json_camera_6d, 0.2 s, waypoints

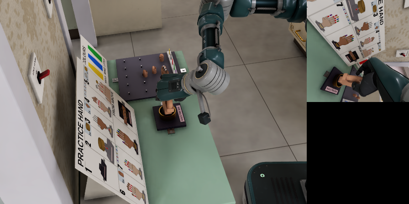R 50 -10 1108, 4 18 98, -100 2 4, 13, tips 15 27 124, 15 66 125, 7 44 66, -10 42 59, -22 41 54. Base. Camera 905, -6 -72 -69
{"arm": {"position": [0.050, -0.010, 1.108], "rotation": [0.015, 0.984, -0.178, -0.999, 0.022, 0.038], "gripper": 0.013, "thumb": [0.015, 0.027, 0.124], "index": [0.015, 0.066, 0.125], "middle": [0.007, 0.044, 0.066], "ring": [-0.010, 0.042, 0.059], "little": [-0.022, 0.041, 0.054]}, "base": [0.000, 0.000, 0.000]}

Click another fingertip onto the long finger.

{"arm": {"position": [0.050, -0.013, 1.105], "rotation": [0.015, 0.984, -0.178, -0.999, 0.022, 0.038], "gripper": 0.013, "thumb": [0.015, 0.028, 0.124], "index": [0.015, 0.066, 0.125], "middle": [0.007, 0.044, 0.071], "ring": [-0.010, 0.040, 0.064], "little": [-0.021, 0.039, 0.058]}, "base": [0.000, 0.000, 0.000]}
